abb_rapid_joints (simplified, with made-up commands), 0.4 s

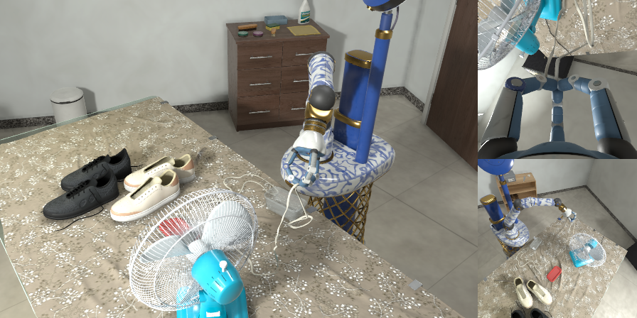R joints -36 24 9 67 -17 46 -72, 577 427 416, 60 37 -70, -53 85 0, 0, tips 0 -8 134, 6 5 134, -7 4 134. Torso joints 467. Camera 1307 1118 1154, -50 -67 -55, -80 60 0
MoveAbsJ [-36.3,24.2,9.3,66.6,-16.7,45.7,-71.6], v10, fine, tool0;
g_MoveTo 0.2;
Set_thumb [0.0,-7.9,133.6];
Set_index [6.3,4.5,133.6];
Set_middle [-7.4,4.4,133.5];
Set_torso [466.8];

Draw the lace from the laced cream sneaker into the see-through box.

MoveAbsJ [-29.3,13.7,11.9,69.8,-14.1,51.1,-88.3], v300, fine, tool0;
g_MoveTo 0.0;
Set_thumb [0.0,0.3,127.4];
Set_index [-4.2,-2.5,125.1];
Set_middle [2.5,-1.7,125.4];
